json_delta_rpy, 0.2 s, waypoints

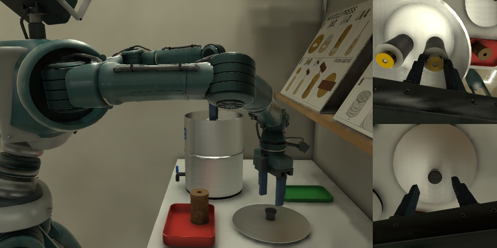R 524 -313 84, 0 0 -100, -17 -98 0, 62. L 518 -62 254, 0 0 -100, -70 -71 0, 37. Base. Camera -77 -875 448, 51 84 -20, 85 -52 -2

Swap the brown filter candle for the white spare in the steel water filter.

{"right": {"position": {"x": 0.0, "y": 0.0, "z": 0.1}}, "left": {"position": {"x": -0.4, "y": -0.2, "z": 0.0}, "rotation": {"roll": 0.0, "pitch": 0.0, "yaw": 17.2}}, "base": {"forward": 0.0, "left": -0.1, "turn_left": 0.0}}
